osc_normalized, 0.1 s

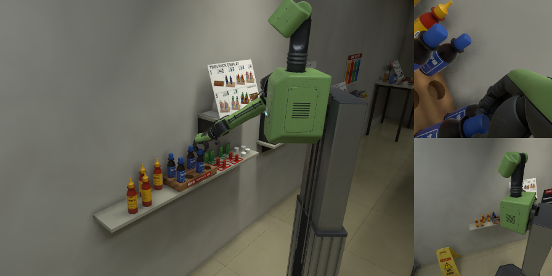R 372 -537 170, 4 -38 -93, 95 -26 15, 18, tips 15 30 124, 23 65 125, 6 62 125, -10 43 55. Base. Camera 353 1023 844, -1 -93 -36, -100 0 2

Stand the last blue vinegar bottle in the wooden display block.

[0.000, 0.000, 0.000, 0.000, 0.000, 0.000, 0.94, 0.000, 0.000, 0.000, 0.000, 0.000, 0.000, 0.000, 0.000, 0.000, 0.000, 0.000, 0.000, 0.000, 0.000, 0.000]
